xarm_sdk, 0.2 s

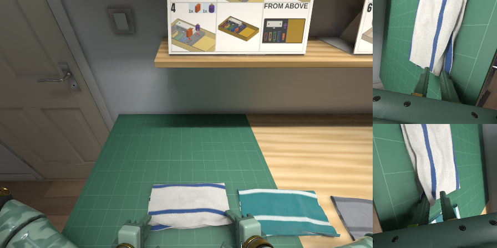R 315 -137 807, 72 22 -66, 67 4 74, 22. L 301 122 807, 73 -16 -67, -68 -1 -74, 22. Base. Head 0 43. Camera 153 0 1368, 73 0 -68, 0 -100 0
right.set_servo_cartesian([314.5, -137.0, 807.1, 131.8, -6.9, 101.2])
right.set_gripper_position(168)
left.set_servo_cartesian([300.5, 122.4, 806.7, -132.2, -6.5, -96.3])
left.set_gripper_position(171)
base.move(0.0, 0.0, 0.0)
head.move(0.1, 43.0)

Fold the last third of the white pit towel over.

right.set_servo_cartesian([310.2, -139.1, 809.2, 134.7, -8.0, 100.8])
left.set_servo_cartesian([296.3, 123.7, 807.7, -135.1, -7.8, -96.9])
left.set_gripper_position(173)
base.move(0.2, 0.0, 0.0)
